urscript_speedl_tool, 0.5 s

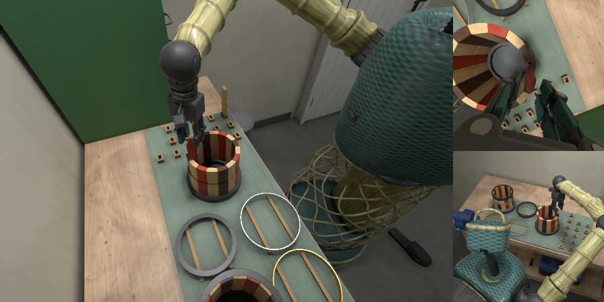R -98 467 457, -1 100 1, -93 -1 38, 37. Base. Camera 653, 1 76 65, 100 -1 0

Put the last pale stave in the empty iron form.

speedl(in_tool([-0.152, 0.011, -0.048, 0.01, 0.01, 0.71]), a=5)
rq_move(170)
set_base([0.000, 0.000, 0.000])
